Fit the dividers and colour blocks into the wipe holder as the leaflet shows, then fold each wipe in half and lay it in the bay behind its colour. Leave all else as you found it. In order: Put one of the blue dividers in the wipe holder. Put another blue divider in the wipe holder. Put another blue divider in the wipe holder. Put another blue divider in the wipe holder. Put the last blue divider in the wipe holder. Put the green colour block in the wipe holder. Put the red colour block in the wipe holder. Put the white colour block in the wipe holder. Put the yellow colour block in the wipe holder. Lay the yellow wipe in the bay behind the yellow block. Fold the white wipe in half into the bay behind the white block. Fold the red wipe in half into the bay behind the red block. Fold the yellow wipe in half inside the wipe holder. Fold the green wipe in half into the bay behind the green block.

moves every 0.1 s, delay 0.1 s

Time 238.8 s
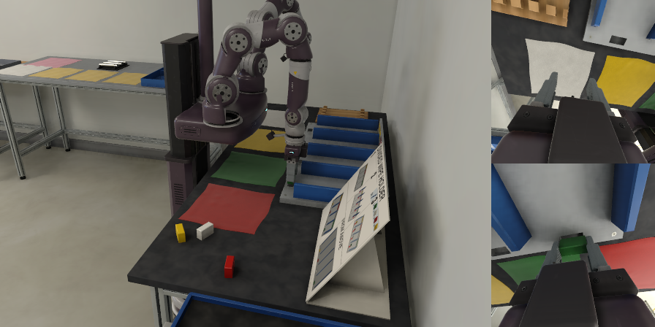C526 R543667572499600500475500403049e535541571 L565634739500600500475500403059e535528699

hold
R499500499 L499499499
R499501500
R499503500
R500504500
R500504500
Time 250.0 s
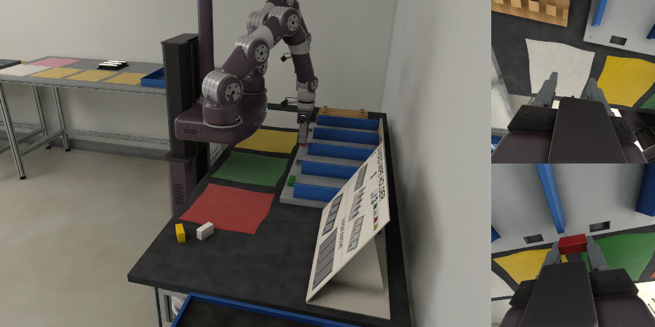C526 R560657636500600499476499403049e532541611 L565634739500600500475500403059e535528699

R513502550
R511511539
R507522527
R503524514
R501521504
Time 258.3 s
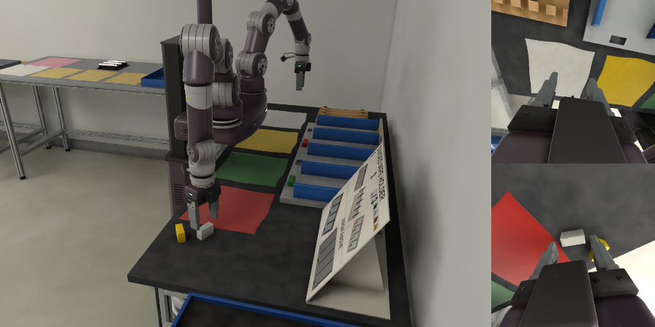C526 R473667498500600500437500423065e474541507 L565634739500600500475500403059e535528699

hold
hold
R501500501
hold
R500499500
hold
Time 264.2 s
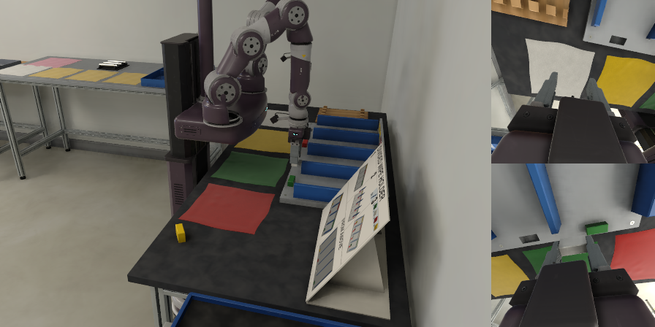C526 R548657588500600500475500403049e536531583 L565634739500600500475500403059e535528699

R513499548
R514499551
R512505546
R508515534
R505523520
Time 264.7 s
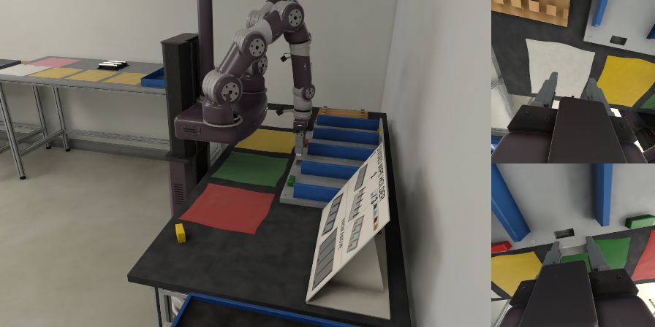C526 R554659612500600500476500403049e534535599 L565634739500600500475500403059e535528699

R502523508
R500517501
R499508498
hold
R499499499
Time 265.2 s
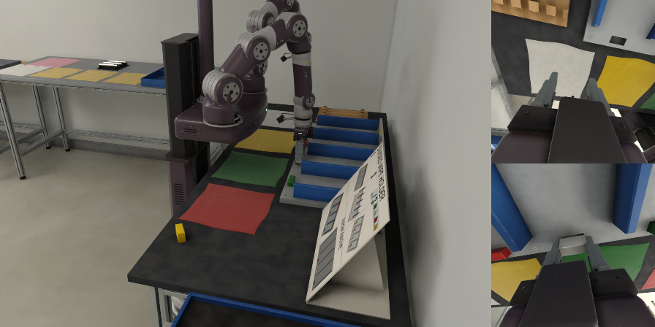C526 R555667616500600501476501403049e538543604 L565634739500600500475500403059e535528699

hold
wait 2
R499500499
R498501500
R498503500
R498504500
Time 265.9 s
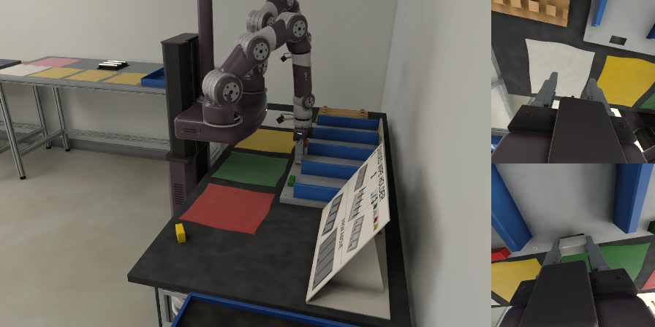C526 R555668616500600501476501403049e538544604 L565634739500600500475500403059e535528699

R499505500
R499505499
R499505499
R499504499
R499506499
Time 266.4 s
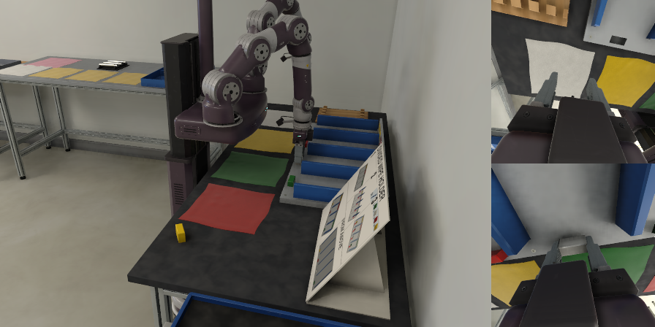C526 R554671616500600501475501403049e539546605 L565634739500600500475500403059e535528699

R499505499
R499505499
R499504499
R499504499
R499505499
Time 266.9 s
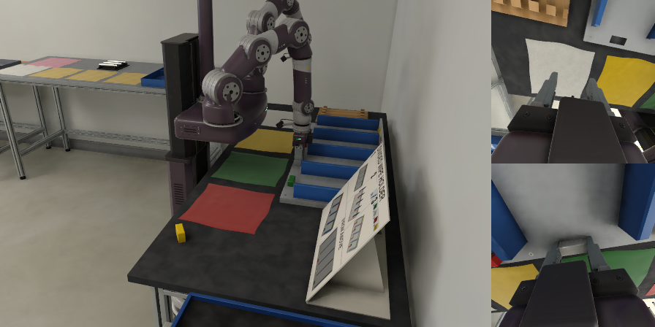C526 R554673616500600501475500403049e540548606 L565634739500600500475500403059e535528699

R499499499
hold
hold
hold
hold
hold
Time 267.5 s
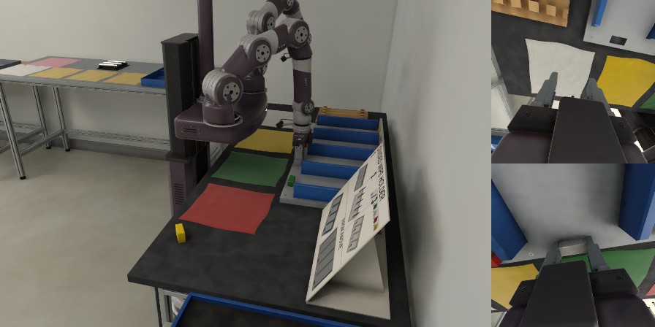C526 R554673616500600501476501403049e540548606 L565634739500600500475500403059e535528699

R499500499500500500519
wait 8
R499499499
hold
hold
R499488499
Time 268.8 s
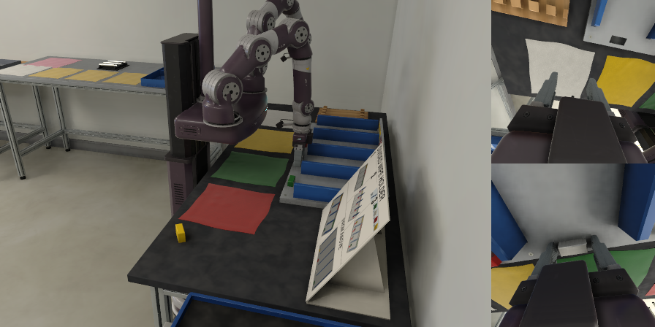C526 R554673616500600501476501403068e540548606 L565634739500600500475500403059e535528699

R499475498
R498464491499500500500
R496461481
R491473466
R487489453
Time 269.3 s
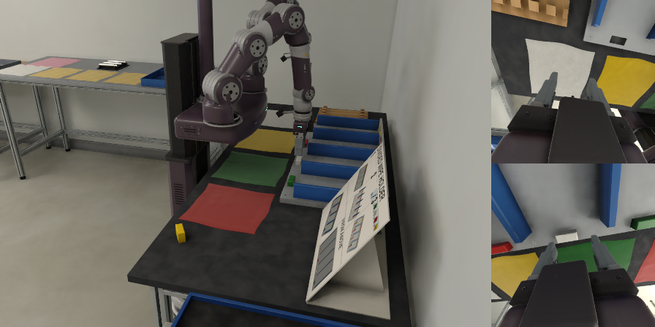C526 R554658611501600500476500403068e535536600 L565634739500600500475500403059e535528699

R485497447
R485499447
R484500446
R484500446
R484499447
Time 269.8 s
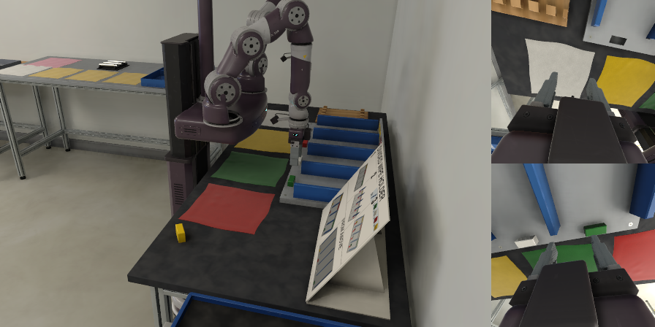C526 R547657583501600500476500403068e536531582 L565634739500600500475500403059e535528699

R486498447
R487497447
R487497447
R487497447
R487497447
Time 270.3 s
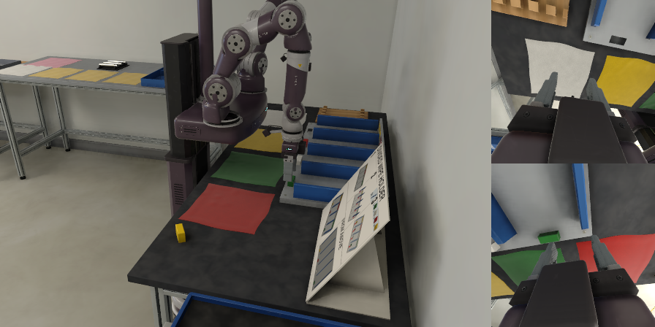C526 R539658555500600501476501403068e532531558 L565634739500600500475500403059e535528699

R487497445
R488497449
R492497467
R498497486
hold
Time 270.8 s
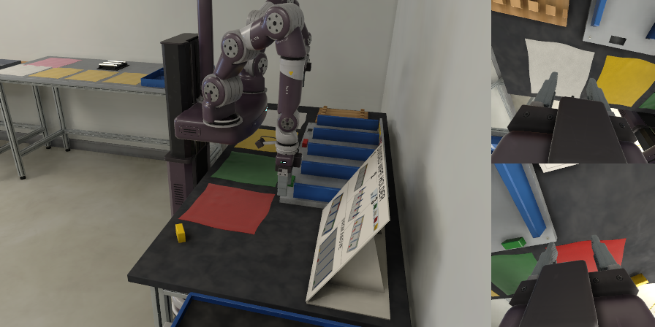C526 R534658533500600500476500403068e527531537 L565634739500600500475500403059e535528699

hold
Re499500502
Re500500501
R500500499501500500500e490502507
Re485504510 Le500499501
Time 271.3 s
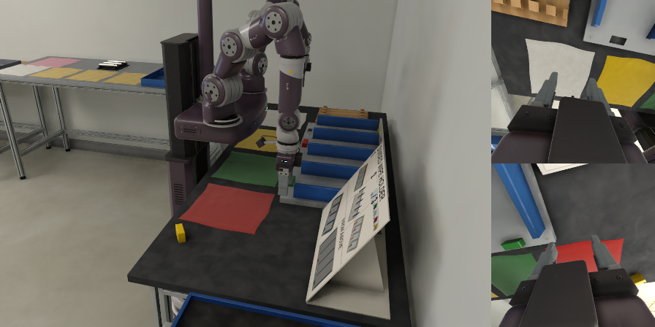C526 R534657532500600499476499403068e526531538 L565634739500600500475500403059e535528699

hold
hold
R491500491500499500497
R479500474500497500497
R465501467500495500500
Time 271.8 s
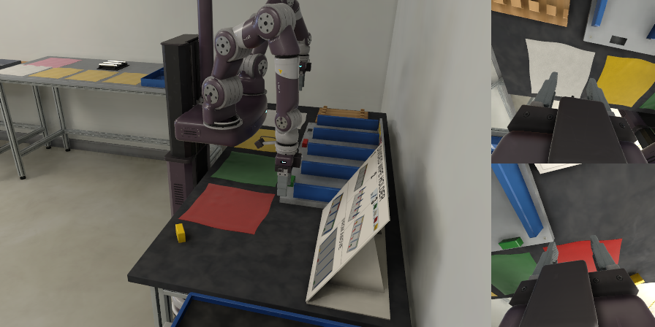C526 R532657529500600500477500403065e521532539 L565634739500600500475500403059e535528699

R454501471500492500500
R449501478500490500500
R448500481500489500500
R449499481500489500500
R450498479500489500500
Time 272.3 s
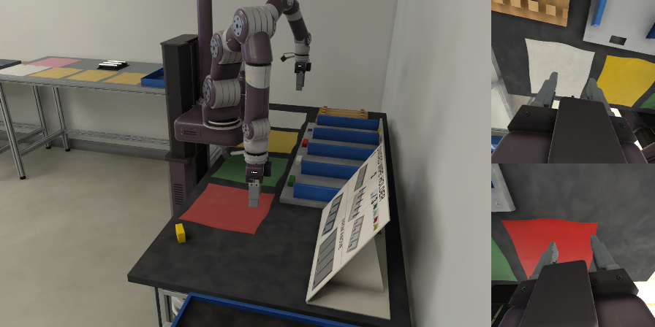C526 R507658516500600500493500400065e506532523 L565634739500600500475500403059e535528699

R449498478500489500500
R449498478500489501500
R449498478499489501500e458500498
R449497478499489501500
R449497478500490501500
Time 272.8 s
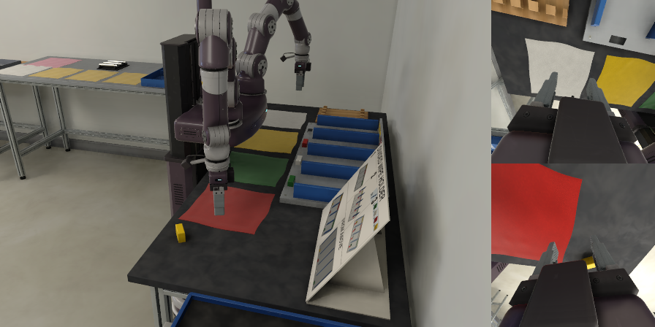C526 R481659506501600500514500401065e482533514 L565634739500600500475500403059e535528699

R448498477500490501500e461502499
R452501478500490500500
R459507480499491499500
R472515489499494500500
R488519496
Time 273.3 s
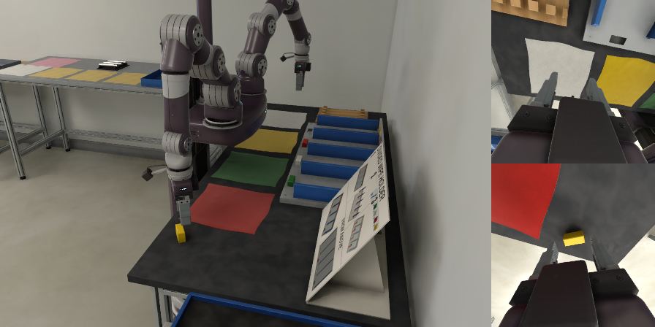C526 R457662495501600500530500405065e463536510 L565634739500600500475500403059e536527699

R497516499
R500508500
hold
hold
hold
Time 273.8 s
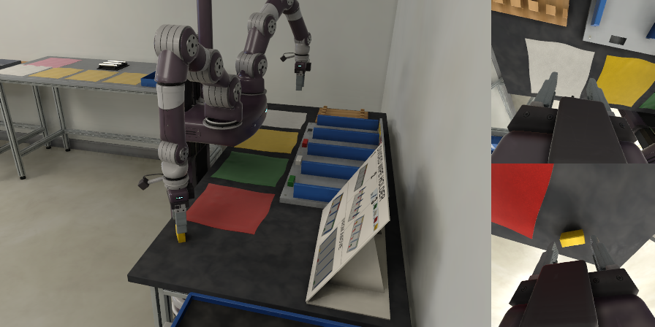C526 R455667495501600500531500405065e459541507 L565634739500600500475500403059e536527699

hold
hold
R501500500
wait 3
R501508501
R501516502501500501500
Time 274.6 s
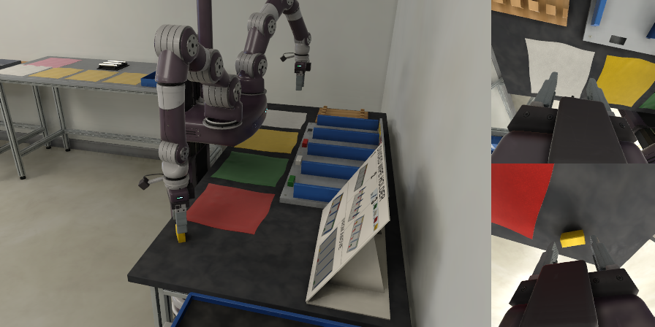C526 R455667495500600500531499405065e460541507 L565634739500600500475500403059e536527699

R500518501
R500515500
R500508501
Re503503505
Re503501506
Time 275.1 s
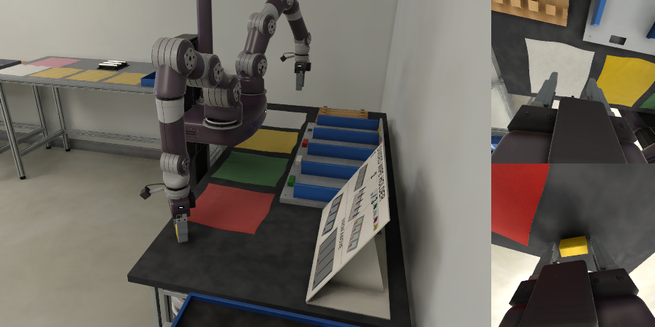C526 R455675495500600500531500405065e458548503 L565634739500600500475500403059e536527699

R501499500500500501460
R501500500500500501460
R500500500500500501460
R500500500500500501490e503501506
R500500500501500500490e503501506 Le500499500
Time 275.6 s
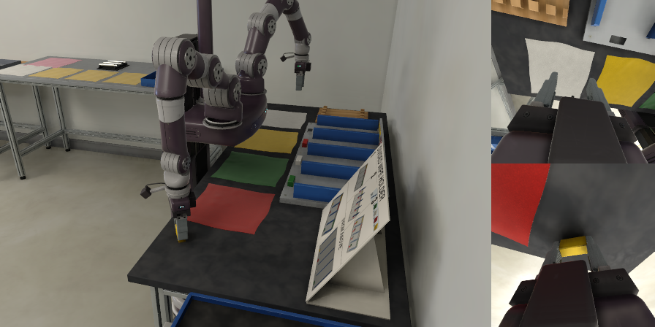C526 R456675495500600500531500405049e458548503 L565634739500600500475500403059e536527699

R500500500501500500490e503501505 Le500499500
Re501501501
hold
hold
hold
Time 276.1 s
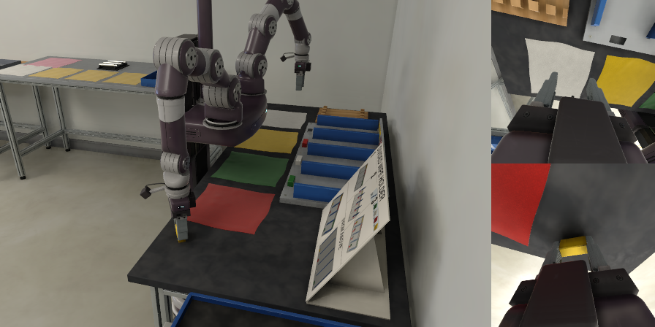C526 R456675496500600500531500405049e459548504 L565634739500600500475500403059e536527700

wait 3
R500489500
R501476500
R508464502500502501500
R519459505500504500500
R534470509500507500500
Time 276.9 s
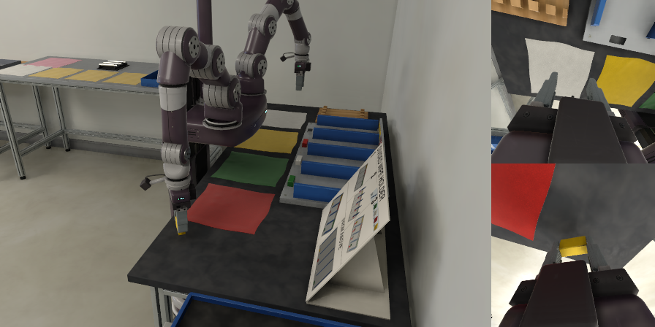C526 R457666496499600500530500405049e462540509 L564633739500600500475500403059e536527700

R546486513501509500500
R552495514501510500500
R554497514501510499500
R554498515500511499500
R553499516500511500500e543498510 Le500499500
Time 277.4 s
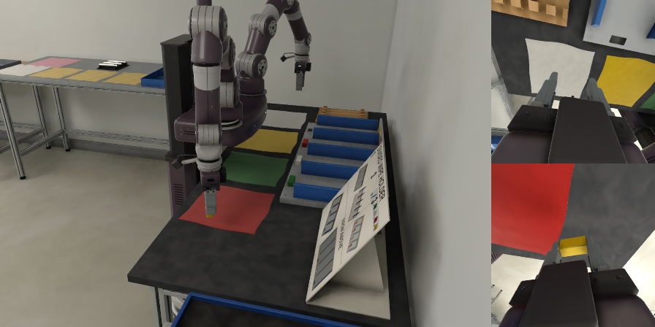C526 R480656502499600500515500401049e481531515 L565634739500600500475500403059e536527700

R553498516500511500500e544498514
R553497515500510500500e543498516
R553497515500510500500e541499517 Le500500500
R553498515500511500500
R554498515500511499500
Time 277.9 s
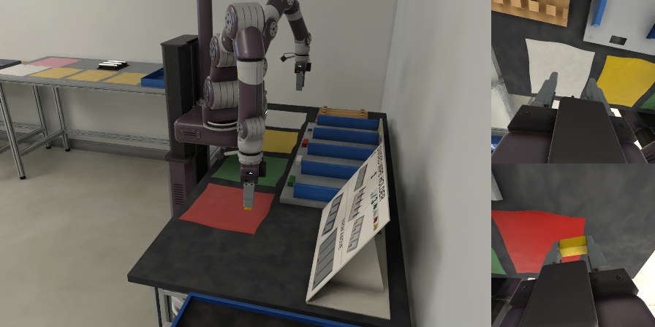C526 R508655510499600500495500400049e503529523 L565634739500600500475500403059e536527699

R552498516501510499500
R550498521501509499500
R545498528501508499500
R536499539500505499500
R527499547
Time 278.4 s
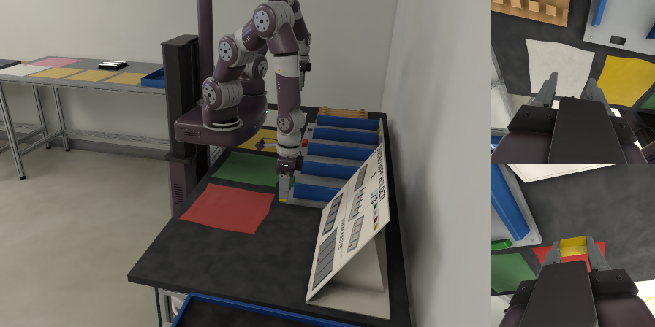C526 R535654522498600500477499403049e521530535 L565634739500600500475500403059e536527699

R521499551501501499500
R519500551
R519500551
R518500552
R518500552
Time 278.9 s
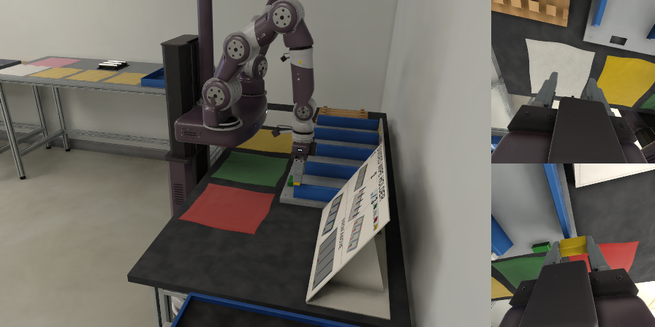C526 R547654548499600499475499403049e530529554 L565634739500600500475500403059e536527700

R519500551
R519500551
R518500552
R518499552
R519499552
